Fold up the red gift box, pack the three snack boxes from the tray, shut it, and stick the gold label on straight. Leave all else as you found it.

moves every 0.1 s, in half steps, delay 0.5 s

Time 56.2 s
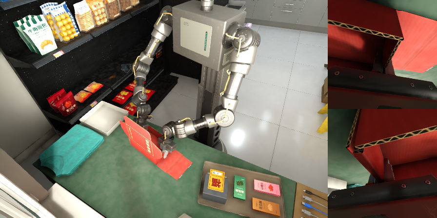C544 R437766455469589466573500432009e449681541 L484768417479595477574500432003e566688425

hold
R496516499
R497504500e494500505
R497500500
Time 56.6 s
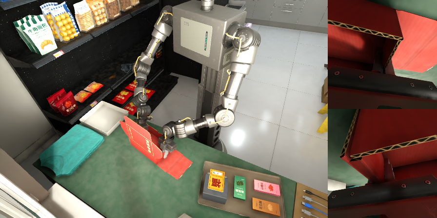C544 R437768455470589467573500432010e450682540 L484768417479595477574500433003e566688425

hold
hold
hold
R500504500499500502490 L500502500500500500513
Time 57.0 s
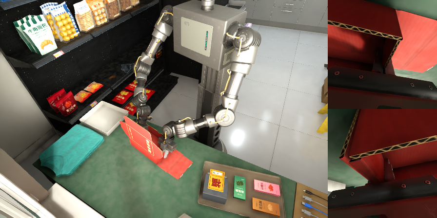C544 R437768455470590468574500432010e450682540 L485768417479595477574500432003e566689425

hold
hold
hold
L503476502503500502500
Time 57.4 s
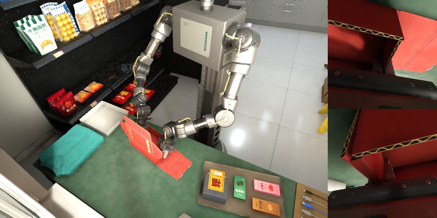C544 R437768455470590467573500432010e449681540 L484768417479595477574500432003e566689425

R498506499 L507434508505500506500e530506497
R500508500 L516402505507500510500
R499510502496502499500 L526394495509500512500
R499510502494502495500 L544410475511500516500
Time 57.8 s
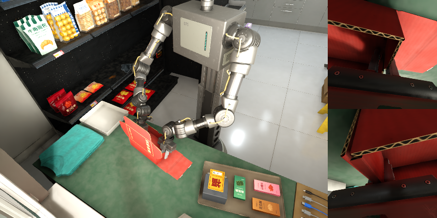C544 R437768455470590467573500432009e449681540 L484768417479595477574500432016e566689425

R499510502490500493500 L559428454513498520500
R499510502489500492500 L576448439516498522500e590504487
R498510503488500489500 L582460431516498522500
R498510503487500488500 L584474425516498522500
